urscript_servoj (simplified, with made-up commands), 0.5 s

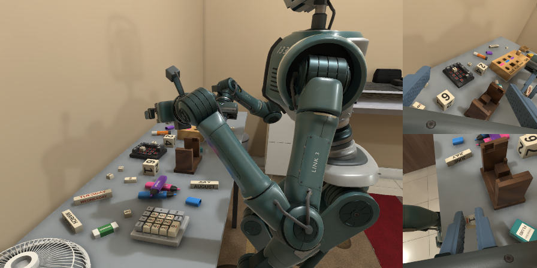R joints 10 34 -24 135 -109 80 -31, 311 -49 91, 6 77 -64, 100 -8 -1, 16. L joints 5 31 16 134 -96 75 -25, 408 185 224, 54 -78 -31, -82 -57 0, 110. Torso joints 337. Base. Camera 183 864 426, 19 -92 -35, -98 -20 0
right: servoj([0.1790, 0.5936, -0.4226, 2.3525, -1.9067, 1.3877, -0.5387])
right: rq_move(218)
left: servoj([0.0877, 0.5342, 0.2785, 2.3340, -1.6812, 1.3162, -0.4410])
left: rq_move(0)
set_torso([0.337])
set_base([0.000, 0.000, 0.0000])

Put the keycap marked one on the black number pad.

right: servoj([0.4902, 0.5205, -0.4056, 2.0804, -1.7686, 1.5014, -0.5646])
right: rq_move(232)
left: servoj([0.0900, 0.5354, 0.2783, 2.3344, -1.6808, 1.3170, -0.4383])
